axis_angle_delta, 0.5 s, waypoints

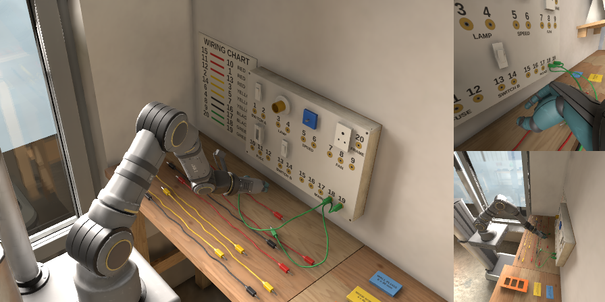R 598 116 102, 71 38 -59, 48 -88 1, 10, tips 13 23 105, 13 56 106, 6 36 62. Base. Camera -183 -690 993, 52 64 -57, 77 -63 0

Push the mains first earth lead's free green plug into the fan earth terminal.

position: -0.3 8.3 -5.0; rotation: 0.03 0.00 1.00 12.4; gripper: 1.0; thumb: 0.0 0.0 0.0; index: 0.0 0.0 0.0; middle: 0.0 0.0 0.0
base: 0.0 0.0 0.0
